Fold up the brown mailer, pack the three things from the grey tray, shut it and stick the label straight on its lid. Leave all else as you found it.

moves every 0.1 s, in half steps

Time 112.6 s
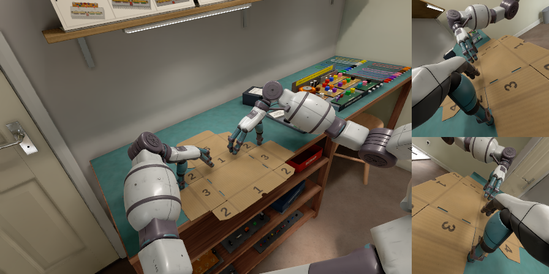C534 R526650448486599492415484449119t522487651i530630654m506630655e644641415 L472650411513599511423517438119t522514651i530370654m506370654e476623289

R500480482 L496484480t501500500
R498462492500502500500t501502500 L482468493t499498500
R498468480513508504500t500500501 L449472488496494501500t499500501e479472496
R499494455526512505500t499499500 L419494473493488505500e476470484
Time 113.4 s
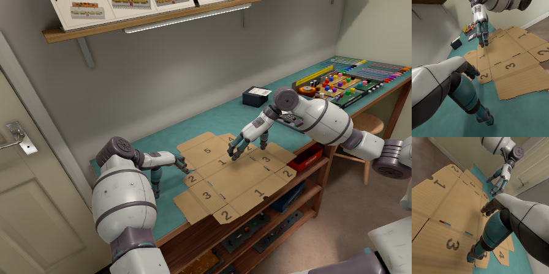C534 R526646433481596522409491459119t522486652i530630654m506630655e653649407 L447647400507600506432509427119t522513652i530370654m506370654e470615283

R499508443532516508500 L403506466491484508500
R499508443532516508500 L405506466491484508500
R497508444534516507500e512536440 L421504471493486507500
R497508444534516507500 L441504479495490507500
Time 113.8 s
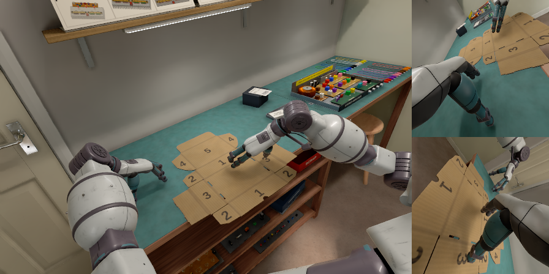C534 R525647423480586546405495469119t522486652i530630654m506630655e657655396 L428648393503600501440502420119t521514652i530370654m506370654e467610282

R497510444534516507500 L469504490
R497508445534516507500 L489500498
R497510445534518507500 L500500500
R498510447534518505500
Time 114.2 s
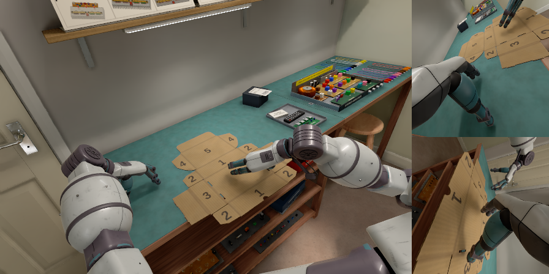C534 R525647414482574565402496479119t522486652i530630654m506630655e658662382 L423648392501600500442500419119t521514652i530370654m506370654e466609282

R497508454529514504500
R497506466523510504500
R499504484
R499502494504502501500
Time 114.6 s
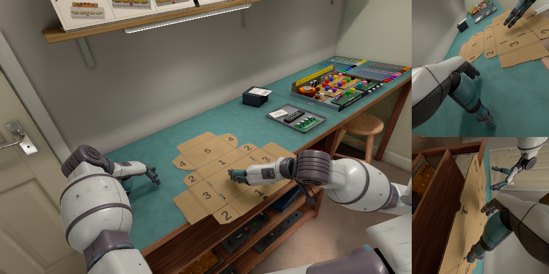C534 R525648405487559580401495487119t522486652i530630654m506630655e658666372 L423648391501600500442500419119t521514652i530370654m506370654e466609282

hold
R500502500 L500500500500498500500
hold
hold
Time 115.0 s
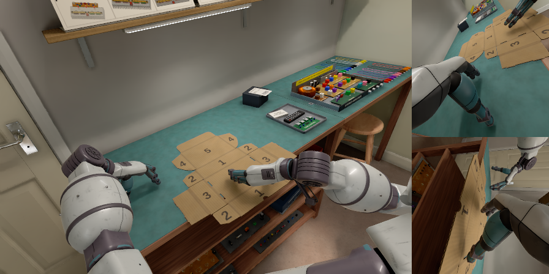C534 R525648405487559580401495488119t522486652i530630654m506630655e658666371 L423648391500600500443500418119t521514652i530370654m506370654e466609282

Lt502489502i501489496m500509500
Lt503483503i503492497m500519501
Lt505466505i504492497m499519501
Lt504466502i503492496m498514502
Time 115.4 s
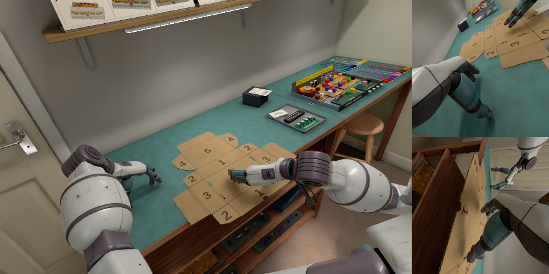C534 R525648405487559580401495488119t522486652i530630654m506630655e658666371 L424648391500600500443500418102t524497655i532363651m506386655e466609282

Lt504462497i502492496m500518498
Lt504462493i501492496m501518497
Lt505464489i501492496m502518497
Lt505466485i501493496m501517495
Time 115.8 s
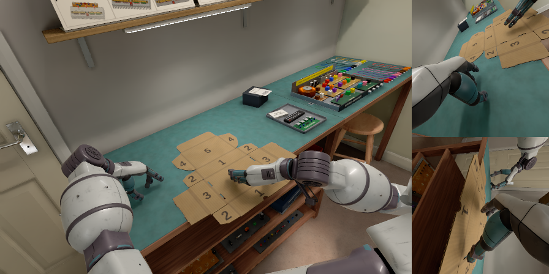C534 R525648405487559580401495488119t522486652i530630654m506630655e658666371 L424648391500600500443500418048t529450650i534354647m506407653e466609282

Lt505469481i501493495m501517494
Lt505471478i501493495m500516493
Lt505475476i501493495m500516492
Lt504479477i501493495m500515491
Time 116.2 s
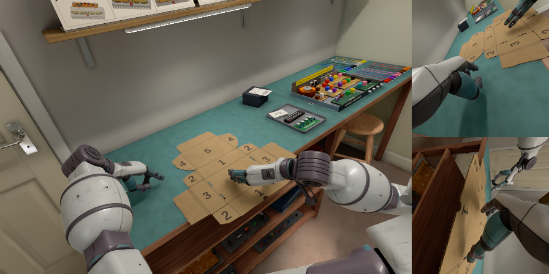C534 R525648405487559580401495488119t522486652i530630654m506630655e658666371 L424648391500600500443500418003t536412626i535351644m506427645e466609282

R500502500 Lt503486483i500493495m501514491
R500506502 L499506504502502500500i500493495m501513490
R501510506 L500510508504502497500i500493495m500512489
R502516510 L501516514505504495500i501493495m500512489
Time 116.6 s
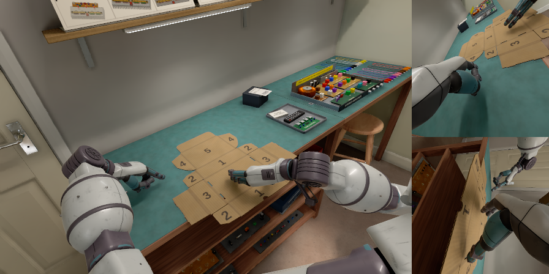C534 R525649406487559580401495488119t522486652i530630654m506630655e659666371 L423649392501600501442502419000t539399609i535348643m507445632e467609283

R502520510 L499520516507504495500i501493495m500511488
R501518506 L502522518507504495500t500499499i501493495m500510488
R500514502 L499522516507504495500i501493495m500509487
R502510498505502503500 L499520516507504495500i501493495m500508487
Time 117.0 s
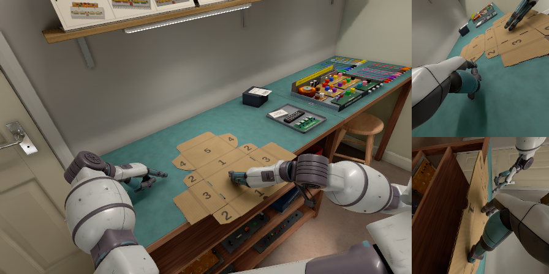C534 R525652407487559580401495488119t520486652i529630653m506630655e661666371 L424654396506600506440508421000t539398608i536341638m507458617e468611287

R502508498509502506500 L500522518507504495500i501493495m501507487
R502508498514500509500 L500522518507504495500i500494495m501504489
R504508497519498513500t504500500 L502522518507504495500i500494494m500501491
R504508497521500514500i501500500 L502522518507504496500i500494494m500499494
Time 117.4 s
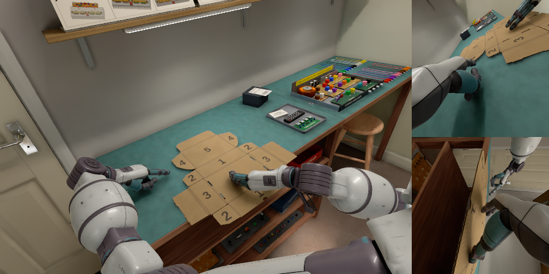C534 R525652406484550585401490488119t518486651i529630653m506630655e665667368 L424658400510599511438515423000t539398608i536333631m508464602e470613292

R504506497521500514500t505500501 L500520518507504496500i501494494m500499494
R502506498517498513500t506500501 L499518515505504495500i501494494m500498495
R502506498512498510500t506500501e525500493 L498512511504502497500i501494494m500498495
Rt507501500 L502506508i501494494m500498496
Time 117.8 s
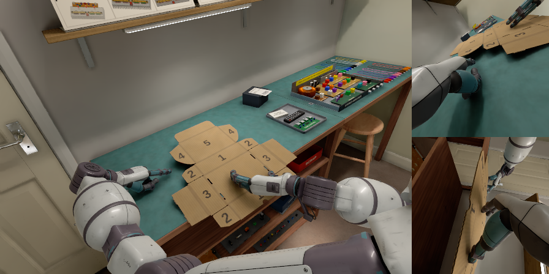C534 R526652406481538590402484486119t520486652i530630653m506630655e671668364 L424662403514598515436520426000t539398608i537329628m508462595e471613297

L501502504502500500500m500497496
R500504500502500502500 Li501495494m500497496
Li500495494m500497496
Li500495493m500497495
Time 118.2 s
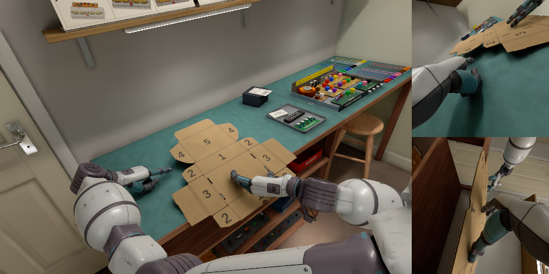C534 R526652406480536591402483486119t521487651i530630653m506630655e671667364 L424662404514598516436521426000t539398608i538324622m508459590e471614297

Rt506499501 L502500502t498501501i500499499m500500499
L512502510i500499499m500500499
Ri501499500 L525502522t498501501i500499499m500500499
L537500533t498501501m500499499
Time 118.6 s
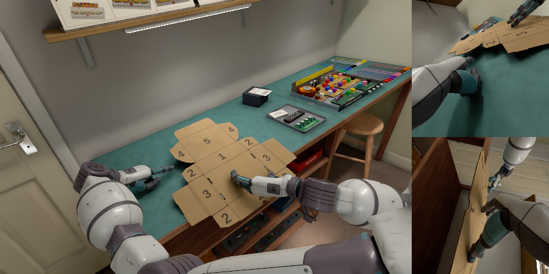C534 R526652406480536591402483486119t522486652i530630653m506630655e671667364 L427662406514598516436521426000t537398609i537322620m508458588e472615297

L545500542i500499499e508510509
L552500545m500499500
R500504502498500500500 L552500545502500498500t499501501m500499499
R498504502493500497500t505500500 L543498542509502492500i500499499
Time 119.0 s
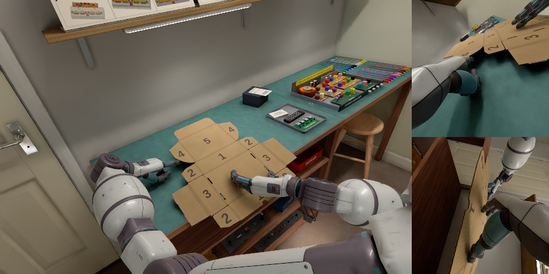C534 R526652406481536591402483486119t522486652i530630653m506630655e671668364 L437662415514598516436521426000t535399610i537322619m508456587e474617300

R499504504489500494500i501498500 L532496536515506485500t499501501
R497504505482500489500i501496501 L524486520517516484500i501499499m500500499
R495504505479500486500t503500500i502494502 L521476504516526487500
R495504507476500482500t502500500i503490504 L518464490507532493500
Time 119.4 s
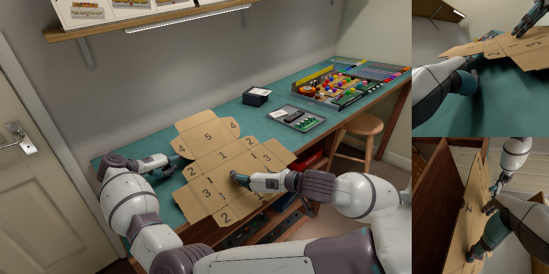C534 R525652406482547587402487487119t524486652i527629653m506630655e667667367 L444659419526594524432535436000t534400610i537322619m508456586e476618306

R498506509476502482500i504489504 L523462481500536498500m500499499
R498508509480502482500t499501500i505490503 L527460474498534500500i502499499
R498512509484502483500t497500500 L533464469500530500500i502499499
Rt496500500i506490502 L542466455498520500500
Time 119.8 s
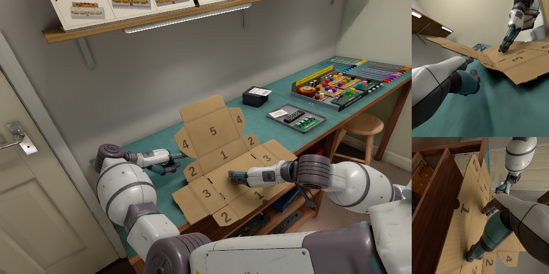C534 R525652406485560579401493487119t524486652i526627654m506630655e661666371 L449651414531593518419536453000t534400610i536322620m508455585e475615308

Ri506491503 L547468440496508503500i502499499e492520418
Ri507490503 L549470421492496512500i502499499
Ri507489503 L547474411489492518500
Ri507488503 L547486411488490523500
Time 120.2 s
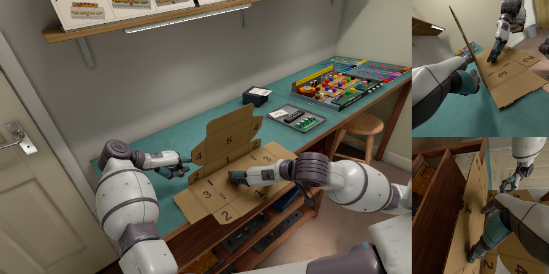C534 R525652407486561578401493487119t521486652i528626655m506630655e661666371 L458645401525596514417528452000t534400610i535323620m508455585e473619287

L543498418486490521500
Rt502501501i505490502 L536508434489492516500
L525512454492496512500
Rt502502501i504489502 L513510475i502499499
